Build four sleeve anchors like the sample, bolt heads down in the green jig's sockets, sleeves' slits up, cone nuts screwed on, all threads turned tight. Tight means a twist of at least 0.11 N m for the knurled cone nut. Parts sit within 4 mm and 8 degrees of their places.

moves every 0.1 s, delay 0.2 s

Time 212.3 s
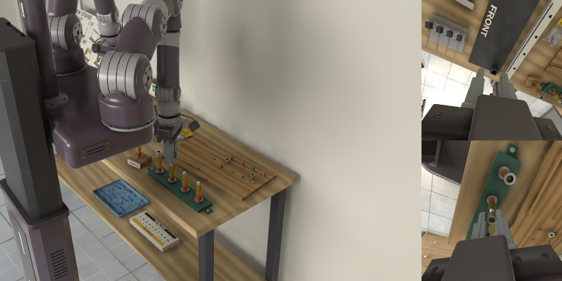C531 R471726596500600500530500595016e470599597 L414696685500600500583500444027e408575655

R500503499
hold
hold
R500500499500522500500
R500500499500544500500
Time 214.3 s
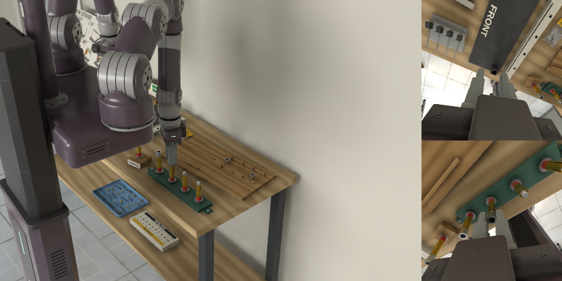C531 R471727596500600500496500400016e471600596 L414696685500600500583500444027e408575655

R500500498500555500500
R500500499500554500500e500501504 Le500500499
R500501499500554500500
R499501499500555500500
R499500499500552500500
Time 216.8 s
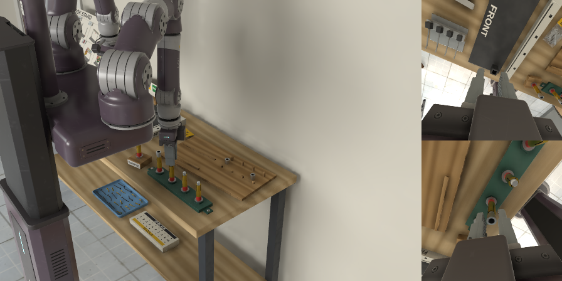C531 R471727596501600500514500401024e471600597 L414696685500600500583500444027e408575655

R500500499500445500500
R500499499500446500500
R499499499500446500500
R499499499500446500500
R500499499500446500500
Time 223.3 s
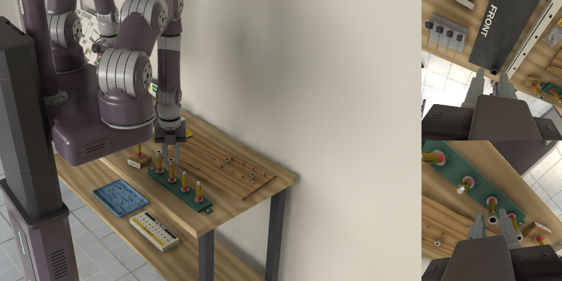C531 R471728596500600501400500496024e471601595 L414696685500600500583500444027e408575655

R499500498500479500500
R500499499500458499500
R500499499500448499500
R500499499500446500500
R500499499500446500500
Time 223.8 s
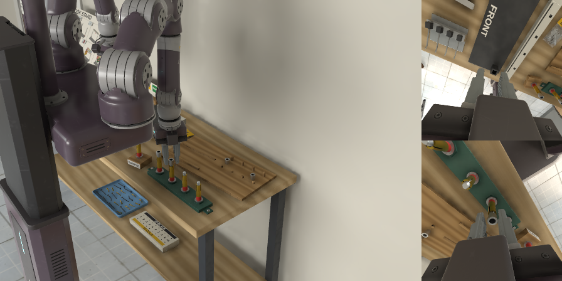C531 R471728596501600500414501449024e470601595 L414696685500600500583500444027e408575655

R500499499500446500500
R500500499500445500500
R500500499500445500500
R500499499500446500500
R500499499500446500500
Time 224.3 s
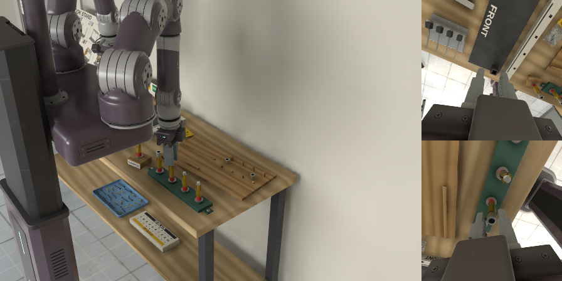C531 R471728596500600500495500400024e470601595 L414696685500600500583500444027e408575655

R500499499500446500500
R500499499500446500500
R500499499500446500500
R500500498500446500500
R499500498500446500500
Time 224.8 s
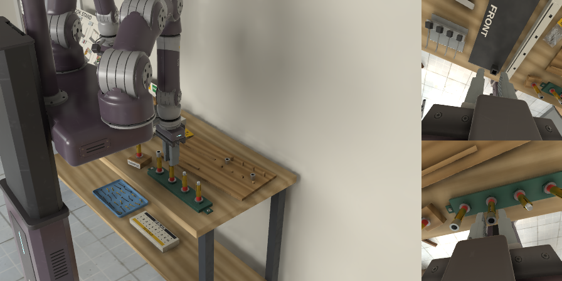C531 R471728596500600501574500433024e470601595 L414696685500600500583500444027e408575655

R499499499500446500500
R500499499500446500500
R500499499500446500500e500500503 Le500500499
R500499499500446500500
R500499499500446500500
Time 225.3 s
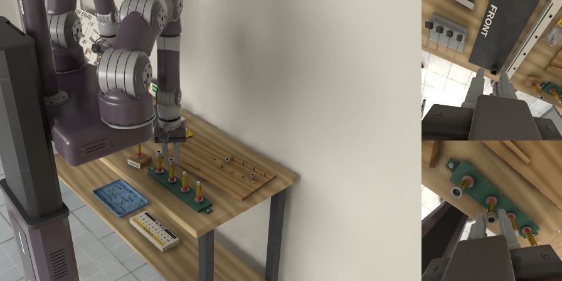C531 R471728596500600500594500533024e470601595 L414696685500600500583500444027e408575654

R500500499501446500500
R500500499501446500500
R500499499500446499500
R499499498500445499500
R499499499500445500500
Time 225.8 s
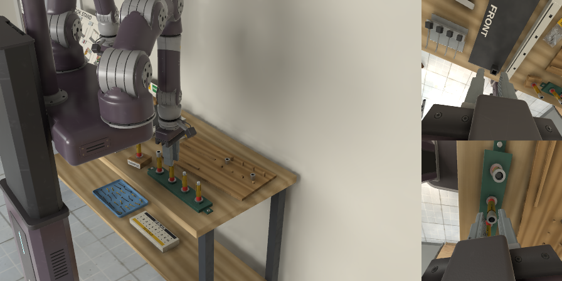C531 R471728596500600500525500597024e470601595 L414696685500600500583500444027e408575654

R500499499500446500500
R500499499500446500500
R500499499501449500500
R500500499501468500500
R500500499500488500500
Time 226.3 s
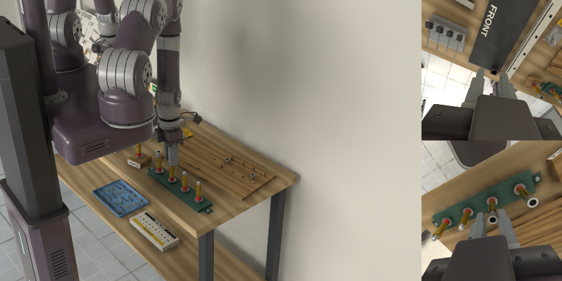C531 R471728596500600500441500581024e470601595 L414696685500600500583500444027e408575654

hold
R500499499
R500499499500500500476
hold
hold
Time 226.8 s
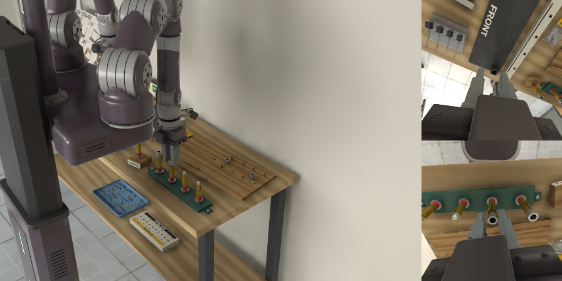C531 R471728596500600500427500568024e470601595 L414696685500600500583500444027e408575654

hold
R500499499501504500500
R500499499501522500500
R500499499500542500500
R500499499500552500500
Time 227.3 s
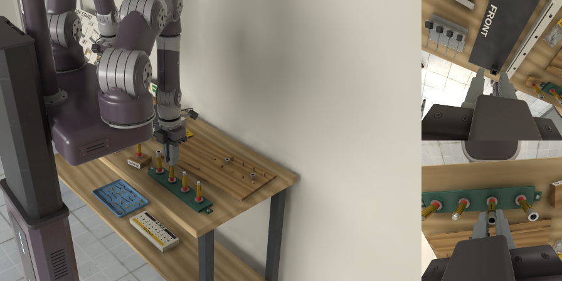C531 R471728596500600501436500576016e470601594 L414696685500600500583500444027e408575654

R500499499500554500500
R500499499500554500500
R500499499500554500500
R500499499500554500500
R500499499500554500500
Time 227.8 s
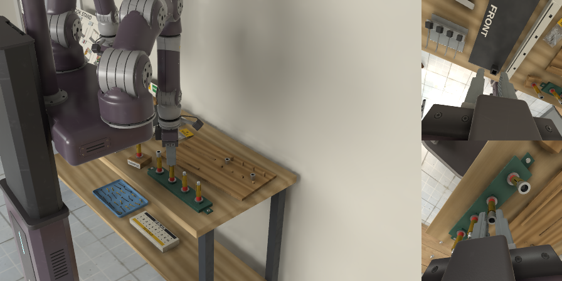C531 R471728596500600500526500597016e470601594 L414696685500600500583500444027e408575654

R500499499500554499500
R500499499500554499500
R500499499501554500500
R500499499501554500500
R500499499500555500500
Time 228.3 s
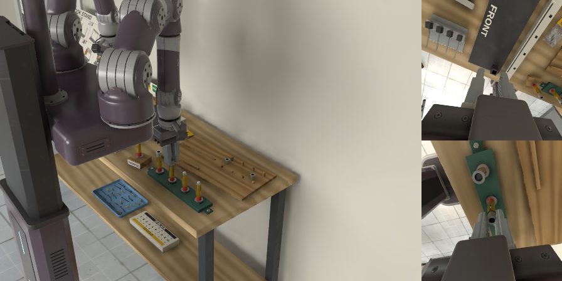C531 R471728596500600500591500542016e470601594 L414696685500600500583500444027e408575654

R500500499500555500500
R500500499500554500500
R500499498500554499500
R500499498500554499500
R500499498501554500500
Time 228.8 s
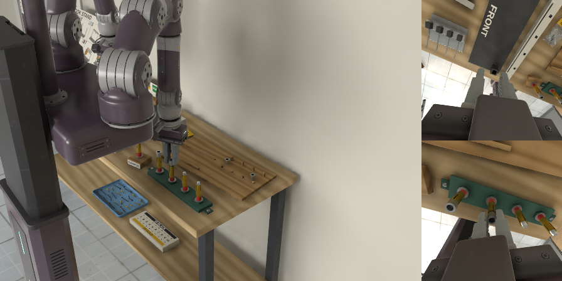C531 R471728596500600500585500447016e470601594 L414696685500600500583500444027e408575654

R500499499500554500500
R500500499500554500500
R500500499500555500500
R500499499501554500500
R500499499500554500500
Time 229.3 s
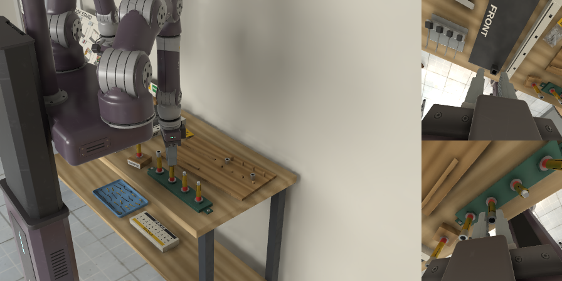C531 R471728596500600500504500400016e470601593 L414696685500600500583500444027e408575654

R500500499500554500500
R500500499500554499500
R500500499500554499500
R500499499501555500500
R500499499501551500500
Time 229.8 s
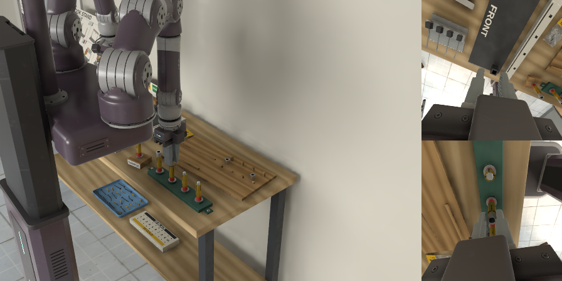C531 R471728596500600500419500441016e470601593 L414696685500600500583500444027e408575654

R500499499500533499500
hold
hold
R500499499501500500500
hold
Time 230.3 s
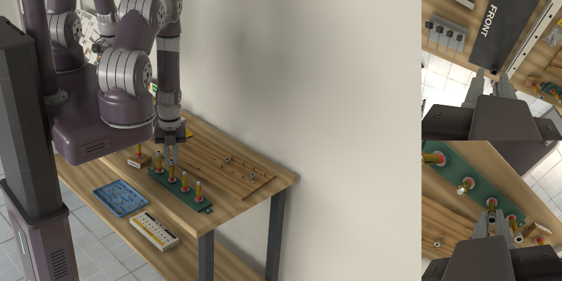C531 R471728596500600500400500496016e470601593 L414696685500600500583500444027e408575654

hold
hold
R500499499500500500510
R500499499500500500508
hold
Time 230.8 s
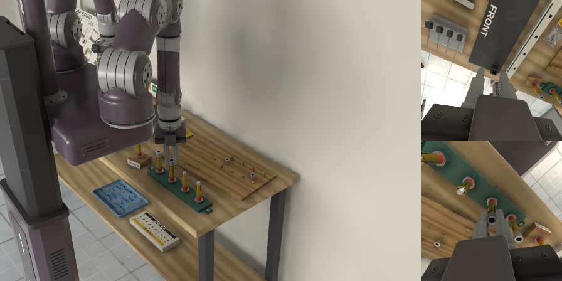C531 R471728596500600500400500496016e470601593 L414696685500600500583500444027e408575654

hold
R499500499500496500500
R499500499500478500500
R500499499500459500500
R500499499501448500500
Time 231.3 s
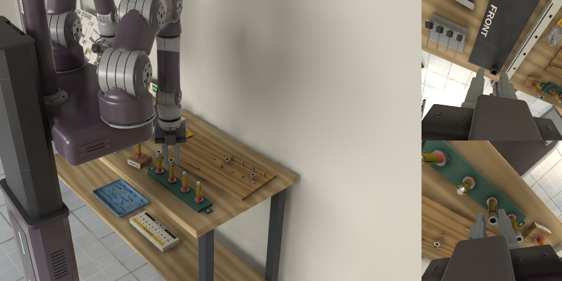C531 R471728596500600500401500484024e470601593 L414696685500600500583500444027e408575654

R500499499501446500500e500500501 Le500500499
R500500498500446500500
R500500498500446500500
R500499499500446500500
R500499499500446500500e500500502 Le500500499
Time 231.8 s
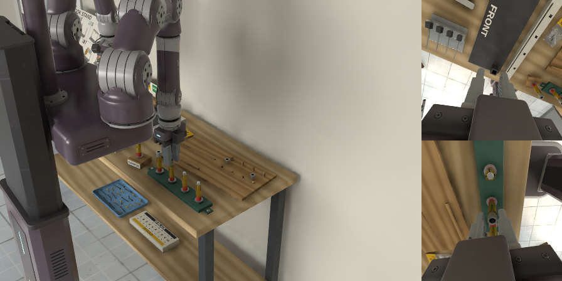C531 R471728596500600500457500410024e470601593 L414696685500600500583500444027e408575654

R500499499500445500500
R500500499500445500500
R500499499501446500500
R499499499501446500500
R499499498500446500500e500500502 Le500500499
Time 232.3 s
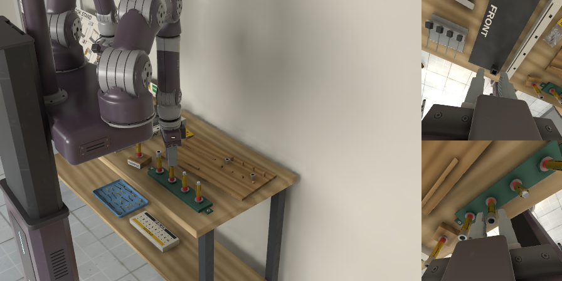C531 R471728596500600500543500410024e470601593 L414696685500600500583500444027e408575654

R500499499500446500500
R500500499500446500500
R500500499500446499500
R500499499500446499500
R500499499500446500500
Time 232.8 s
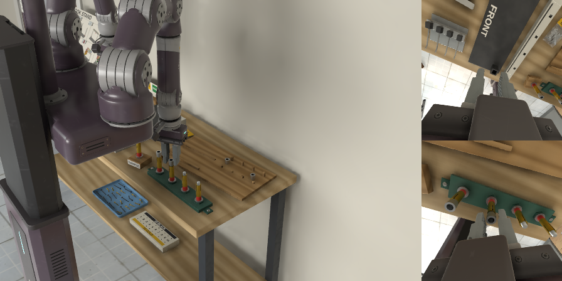C531 R471728596500600500599500485024e470601592 L414696685500600500583500444027e408576654

R500499498500446500500
R500499498500446500500
R499499499500446500500
R500499500500446500500
R500500499501446500500
